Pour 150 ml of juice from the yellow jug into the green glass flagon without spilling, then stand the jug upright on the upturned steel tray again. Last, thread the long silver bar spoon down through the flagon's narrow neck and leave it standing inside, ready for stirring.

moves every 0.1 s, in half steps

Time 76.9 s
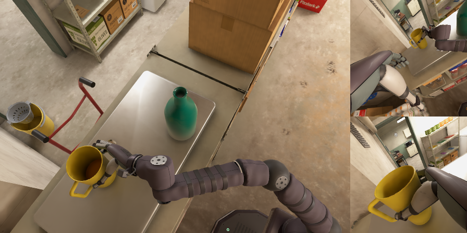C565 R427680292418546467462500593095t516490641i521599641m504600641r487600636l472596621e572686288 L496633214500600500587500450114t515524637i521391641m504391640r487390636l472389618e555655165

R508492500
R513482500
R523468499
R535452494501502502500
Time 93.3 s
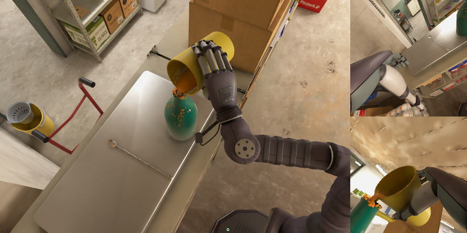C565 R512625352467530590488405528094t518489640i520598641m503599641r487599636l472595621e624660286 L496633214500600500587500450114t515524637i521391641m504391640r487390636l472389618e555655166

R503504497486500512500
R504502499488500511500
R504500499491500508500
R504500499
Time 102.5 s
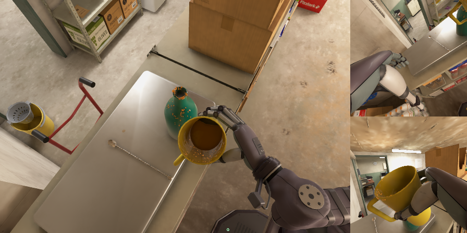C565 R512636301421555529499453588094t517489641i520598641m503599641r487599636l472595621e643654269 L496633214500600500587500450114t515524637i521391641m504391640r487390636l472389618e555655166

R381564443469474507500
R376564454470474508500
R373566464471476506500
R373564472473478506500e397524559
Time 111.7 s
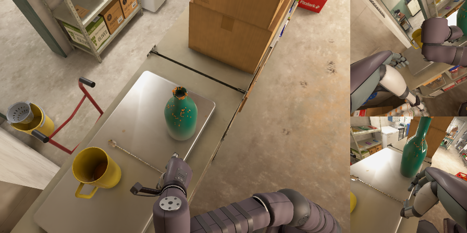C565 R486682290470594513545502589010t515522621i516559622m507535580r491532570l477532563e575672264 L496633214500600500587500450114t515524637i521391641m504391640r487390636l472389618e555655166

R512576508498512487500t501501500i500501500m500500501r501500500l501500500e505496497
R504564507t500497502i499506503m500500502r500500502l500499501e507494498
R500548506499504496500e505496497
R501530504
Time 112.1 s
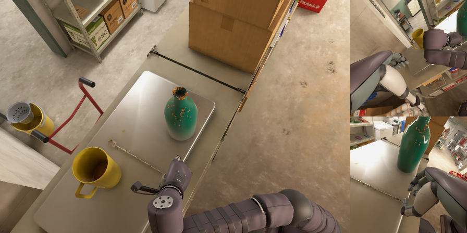C565 R487693291476596514550500587009t516524622i516561623m507535580r491532570l478531562e577671263 L496633214500600500587500450114t515524637i521391641m504391640r487390636l472389618e555655166

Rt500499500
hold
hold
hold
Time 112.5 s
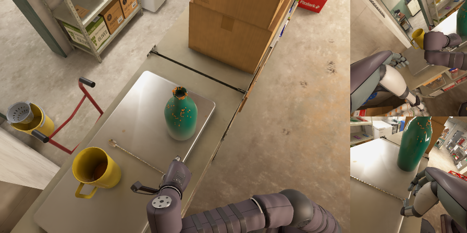C565 R487695291477596514550500586010t516523622i516561623m507535580r491532570l478531562e577671263 L496633214500600500587500450114t515524637i521391641m504391640r487390636l472389618e555655166

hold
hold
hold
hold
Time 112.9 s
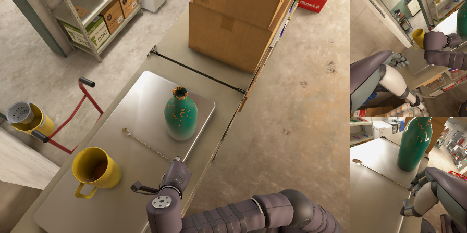C565 R487695291477596514550500586010t516523622i516561623m507535580r491532570l478531562e577671263 L496633214500600500587500450114t515524637i521391641m504391640r487390636l472389618e555655166

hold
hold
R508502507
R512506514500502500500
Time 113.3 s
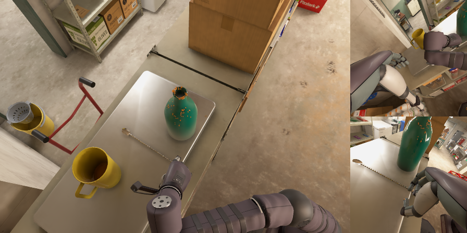C565 R487695291477596514550500586010t516523622i516561623m507535580r491532570l478531562e577671263 L496633214500600500587500450114t515524637i521391641m504391640r487390636l472389618e555655166

R522510530500504500500
R529516542499506502500
R535522550499508502500
R537528551500508500500
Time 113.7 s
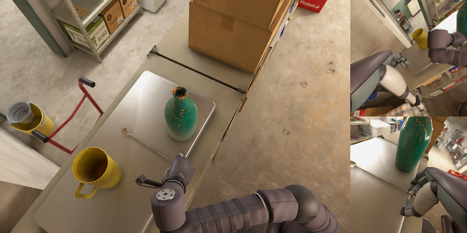C565 R490697296477596515552500585010t516523622i516561623m507535580r491532570l478531562e581669267 L496633214500600500587500450114t515524637i521391641m504391640r487390636l472389618e555655166

R530534538500506500500
R522538525
R511536512500502500500
R507532504
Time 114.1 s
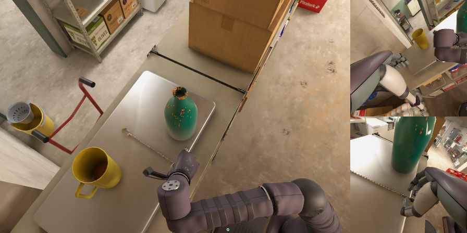C565 R493702301477596515555500584010t516523622i516561623m507535580r491532570l478531562e585667270 L496633214500600500587500450114t515524637i521391641m504391640r487390636l472389618e555655166

R504526501
R504520501
hold
R502506501
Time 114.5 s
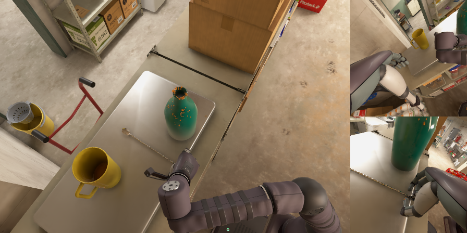C565 R493706302477596515555500584010t516523622i516561623m507535580r491532570l478531562e586667271 L496633214500600500587500450114t515524637i521391641m504391640r487390636l472389618e555655166

hold
Rt500505500i500495500
hold
Ri501494500
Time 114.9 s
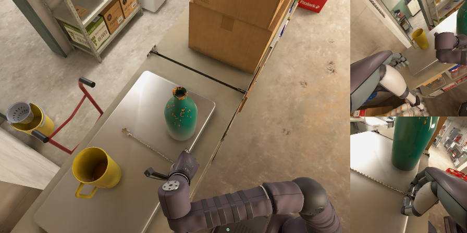C565 R493706302477596515555500584005t516527622i516558623m507535580r491532570l478531562e585667271 L496633214500600500587500450114t515524637i521391641m504391640r487390636l472389618e555655166

Ri501494500
Ri501494500
Rt500502500i500494500
Rt501503500i501494500
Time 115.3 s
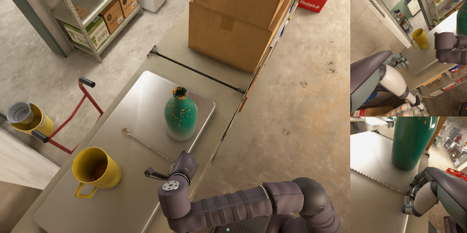C565 R493706302477596515555500584000t516529622i517551624m507535580r491532570l478531562e585667271 L496633214500600500587500450114t515524637i521391641m504391640r487390636l472389618e555655166

Rt501504500i501495499
Rt501504500
hold
Rt500499499i500498499
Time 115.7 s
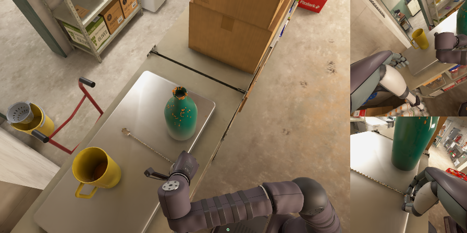C565 R493706302477596515555500584000t517532622i518547623m507535580r491532570l478531562e585667271 L496633214500600500587500450114t515524637i521391641m504391640r487390636l472389618e555655166

Rt500501499i501496498m500500497r500500497l500501498
Rt500502498m500500496r500500496l500500497
Rt500503499m500500496l500500497
Ri500498499m500500496r500500496l500501497
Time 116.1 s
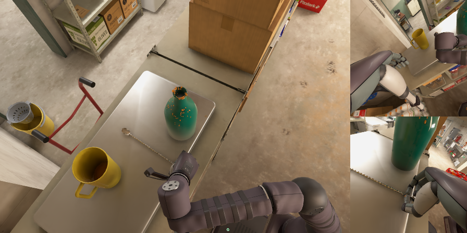C565 R493707302477596515555500584000t517531621i519546623m507535576r491532567l478532560e585667271 L496633214500600500587500450114t515524637i521391641m504391640r487390636l472389618e555655166

Rm500500496r500501497
Rt500502499m500501497l500501498
Rr500501499
hold
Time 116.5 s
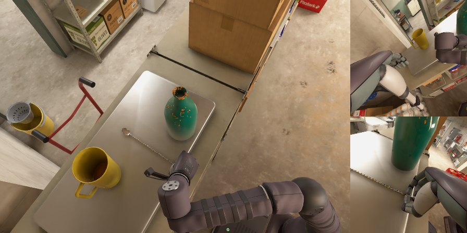C565 R493707302477596515555500584000t517531621i518546623m507536572r491533564l478533557e585667271 L496633214500600500587500450114t515524637i521391641m504391640r487390636l472389618e555655166

R504498499t500503499i500497498m500500501
R511492497501500498500t500506498i500494497m500500499r500501498l500501499
R521486494500498494500t501507497i501493496m500501497r500501497l500501498
R534472490502496486500m500500496r500501497l500501497
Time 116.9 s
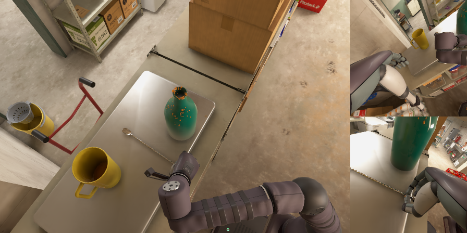C565 R494706301478596515555499584000t517531621i518546623m507536570r491534562l478534556e586666271 L496633214500600500587500450114t515524637i521391641m504391640r487390636l472389618e555655166

R548462487503492478500t501508497i502492496m500501496r500501497
R558450486507488471500l499501498
R563442486511486464500m500501498r500501498e515484471
R562438489516482461500e515482458
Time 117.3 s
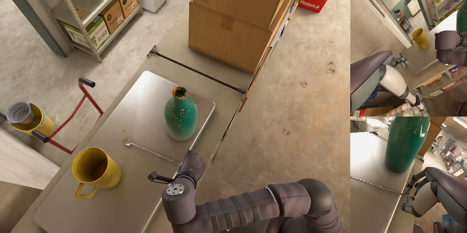C565 R502700300490598517550490586000t517531622i520545624m507537566r491536558l477535553e588664269 L496633214500600500587500450114t515524637i521391641m504391640r487390636l472389618e555655166

R557438492521480458500e515482450
R551440497523476459500e517482451
R544446501525476459500e518482453
R539448503526474462500t501510496i500491494l500501499e522482454
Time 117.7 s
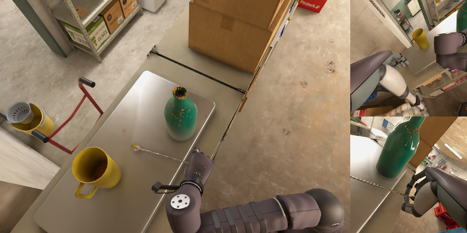C565 R510692299506596526537474589000t517531622i520545624m507538566r491536558l477535553e591661262 L496633214500600500587500450114t515524637i521391641m504391640r487390636l472389618e555655166

R532450503528474462500t500508497i499493495e524482455
R529452502530474463500t501508497e526484456
R526454504529474465500t502510496i502490493e529484467
R522456503529472465500t502511495i502489492e531486480
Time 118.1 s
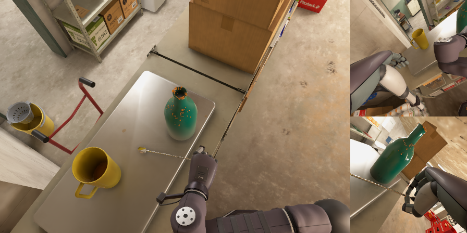C565 R515684301520589541518455588000t516531622i518546624m507537566r491536558l477536552e595659255 L496633214500600500587500450114t515524637i521391641m504391640r487390636l472389618e555655166

R518458503529472467500t501508497i501492494
R514458502529470467500
R512458502529470467500t501509497i500491494
R509460498529470467500t503508497i502492495
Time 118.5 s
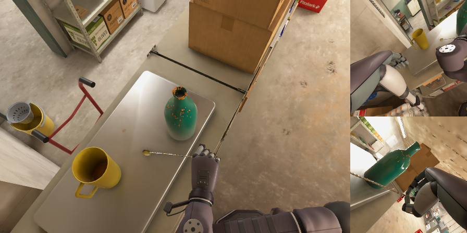C565 R518677302527577557496441581000t516531622i518546624m507537566r491536558l477536552e600657255 L496633214500600500587500450114t515524637i521391641m504391640r487390636l472389618e555655166

R507460498531470467500t503509496i502491494
R503460497531470467500t502508497i501492495
R501460498530468469500
R499462498528468469500
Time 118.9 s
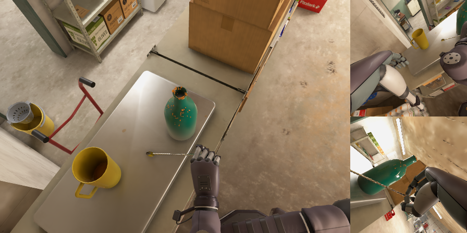C565 R519669303529560575470432566000t517531622i518545623m507537566r491536558l477536552e606655256 L496633214500600500587500450114t515524637i521391641m504391640r487390636l472389618e555655166

R496462499528468469500t502510495i502491494
R494464498526468468500t501512494i502490493
R492464498526466468500t502514494i503488492
R489464497526466468500t501515493i502487492
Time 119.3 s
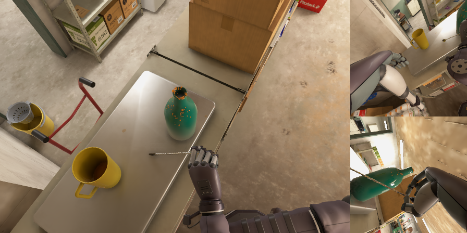C565 R517663303524544587448430550000t518531622i518545623m507537566r491536558l477536552e612654259 L496633214500600500587500450114t515524637i521391641m504391640r487390636l472389618e555655166

R486464498526464468500t501517492i502486491
R482464499524464468500t502518491i503486491
R477464499522464467500
R475464501522464467500
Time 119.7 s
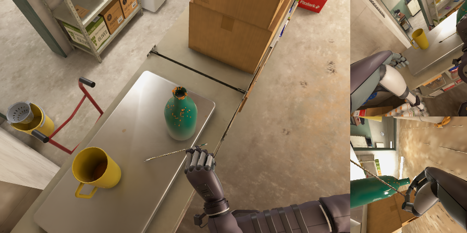C565 R513657303513529595429436529000t517534621i518543622m507537566r491536558l477536552e618653263 L496633214500600500587500450114t515524637i521391641m504391640r487390636l472389618e555655166

R473466500522464469500t501515493
R471468500520464468500
R471468500520462468500
R471466500518462468500
